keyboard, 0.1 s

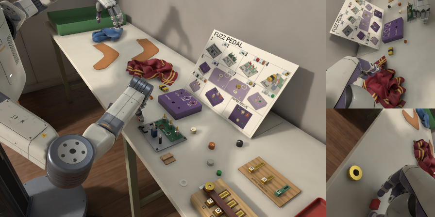R -89 608 767, 23 97 12, -48 0 88, 17, tips 15 25 125, 15 69 126, 6 43 74, -10 41 66, -21 39 60. L -258 365 1170, 0 100 0, -86 0 51, 96, tips 15 12 123, 21 -106 124, 4 -106 125, -13 -107 122, -28 -104 102. Base. Camera 627, 1 60 80, 100 -1 0

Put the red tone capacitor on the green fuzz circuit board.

R> x1
